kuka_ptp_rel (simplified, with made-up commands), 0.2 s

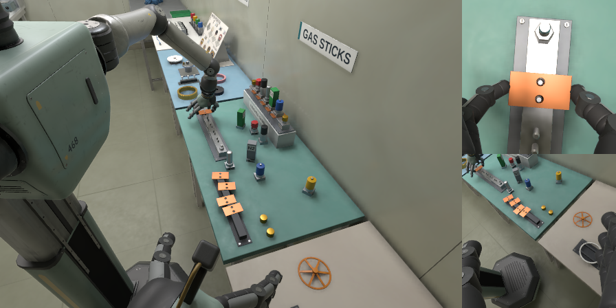R joints -15 80 42 125 -69 39 166, 422 -272 462, 25 77 -58, 91 -39 -13, 126, tips 0 -75 145, 23 74 147, 0 74 147, -23 74 147. L joints 87 83 -133 79 -54 -17 -70, 270 742 52, -18 40 -90, 93 35 -3, 64, tips 0 43 145, 23 -87 140, 0 -39 147, -23 -87 140. Torso joints 895. Base. Camera 450 -425 798, -3 75 -67, 100 4 0

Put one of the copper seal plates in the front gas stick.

R: PTP_REL {A1 0.00, A2 -0.04, A3 0.04, A4 0.03, A5 -0.05, A6 -0.01, A7 0.00}
L: PTP_REL {A1 -1.27, A2 -0.84, A3 -0.43, A4 -0.53, A5 1.58, A6 0.52, A7 0.66}
L: GRIP(49.5)
